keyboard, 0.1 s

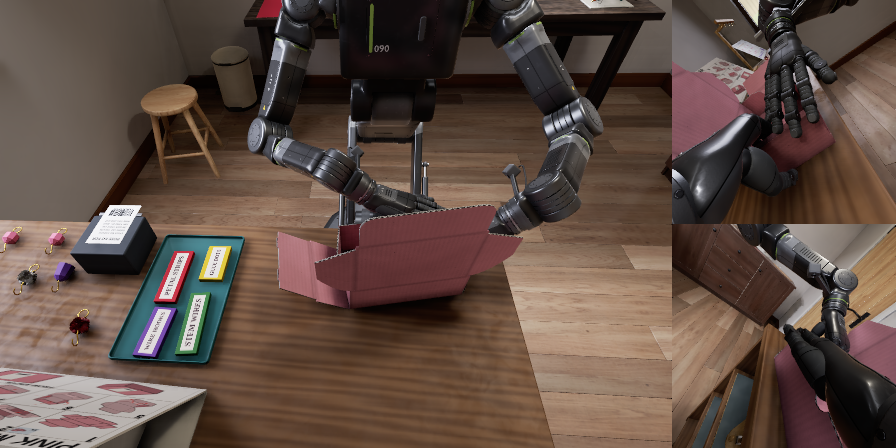R 136 647 568, 30 95 -12, 92 -32 -22, 29, tips 55 104 75, 27 143 98, 4 152 104, -18 147 95, -40 121 87. L 216 645 488, -21 98 -2, 97 21 9, 28, tips 15 -25 125, 21 -68 126, 4 -68 125, -12 -69 121, -28 -71 109. Base. Camera 1454, -3 74 67, 100 4 0

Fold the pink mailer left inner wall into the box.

R> r6 x18 index 0 1 -1
